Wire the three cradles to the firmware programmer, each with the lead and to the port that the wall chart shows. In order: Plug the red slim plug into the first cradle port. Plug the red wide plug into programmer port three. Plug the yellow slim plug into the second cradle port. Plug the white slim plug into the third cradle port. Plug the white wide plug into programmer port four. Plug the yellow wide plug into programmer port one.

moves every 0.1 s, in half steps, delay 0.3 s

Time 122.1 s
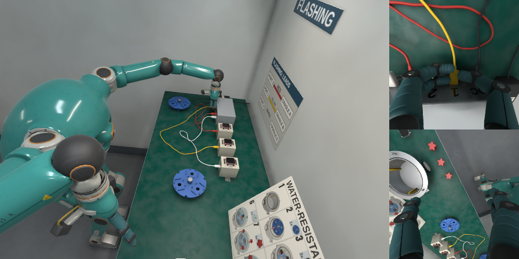C540 R461622306500600500411500545126t500425646i512574647m488574647e400597279 L547683524503600509505490599008t500514629i512493630m488487631e471619519

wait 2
L500500500t500489494i500509495
L502500501t500494497i500502497m500505497
L500498500504500501500t500501500i500494500m500499499
L498494499506500500500t500503501i500491500m500497500
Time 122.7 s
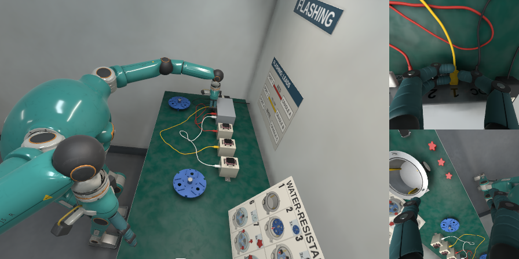C540 R461622306500600500411500545126t500425646i512574647m488574647e400597279 L547683524503600509505491599008t500514629i512493630m488487631e470619519

L497486497504500499500t500503501i500491501m500497500
L496480499t500502500i500494500
L494476500t500501500i500498500
L491478501
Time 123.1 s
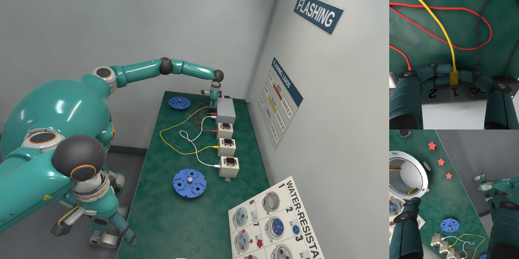C540 R461622306500600500411500545126t500425646i512574647m488574647e400597279 L546682524503599512505488599014t500516629i512487630m488485631e470619519

L494486500
hold
hold
hold
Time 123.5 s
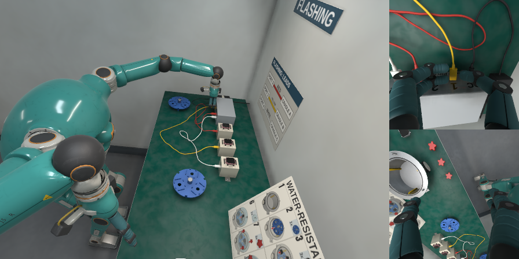C540 R461622306500600500411500545126t500425646i512574647m488574647e400597279 L545677524503599512505487599018t500518629i512483631m488483631e469616521

L496486501t500508501i500492500m500492500
L489470501t500515500i500485500m500485500
L480454502
L472448501e475464523
L464448501
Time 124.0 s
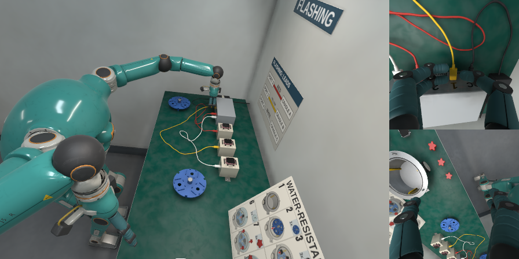C540 R461622306500600500411500545126t500425646i512574647m488574647e400597279 L545676524503599512505488599020t500519630i512482631m488482631e468615522

L458450501502500501500
L449454502
L442454504
L438456503
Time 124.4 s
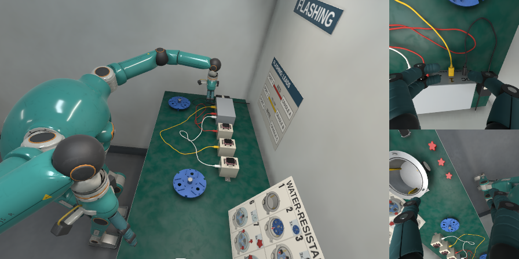C540 R461622306500600500411500545126t500425646i512574647m488574647e400597279 L539665524504599512505487599047t500532629i512469631m488469631e463608527

L442460502
L458468501
L472480501
L487490500
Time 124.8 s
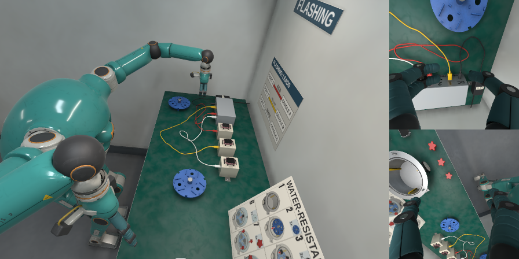C540 R461622306500600500411500545126t500425646i512574647m488574647e400597279 L526655525504599513505486599048t500533629i512468631m488469631e452603535

hold
L500500500
hold
hold
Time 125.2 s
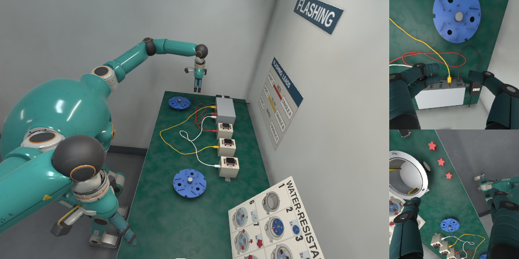C540 R461622306500600500411500545126t500425646i512574647m488574647e400597279 L519650525503599513505487599048t500533629i512468631m488469631e446602538

hold
hold
hold
hold
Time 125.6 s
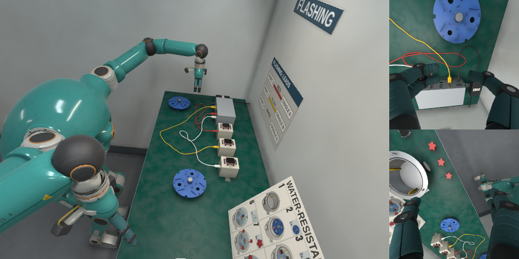C540 R461622306500600500411500545126t500425646i512574647m488574647e400597279 L519650525503599513505487599048t500533629i512468631m488469631e446602538

hold
hold
hold
hold
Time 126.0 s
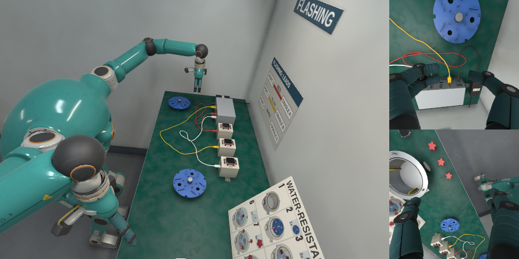C540 R461622306500600500411500545126t500425646i512574647m488574647e400597279 L519650525503599513505487599048t500533629i512468631m488469631e447602538

done
